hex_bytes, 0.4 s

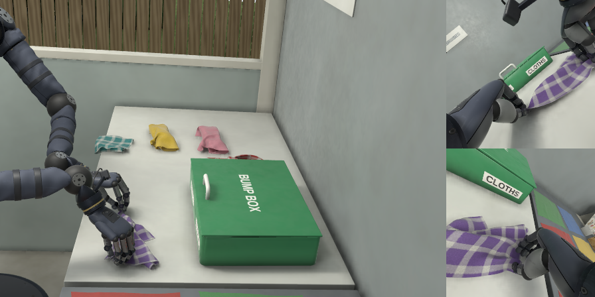R -204 816 1176, 0 100 0, 95 0 -33, 20, tips 15 27 125, 21 63 126, 4 62 125, -13 60 122, -27 65 109. L -231 801 1386, 54 84 -7, -83 55 11, 0, tips 12 -40 125, 17 -51 126, 4 -49 125, -13 -47 122, -27 -49 109. Base. Camera 832, 3 39 92, 100 -8 0

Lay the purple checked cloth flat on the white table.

80682D7FF800800800F747FE8538028007A98018007B28008007B280180079D801800800800800800800FFF800800800800800800800800800800800800800800800800800800
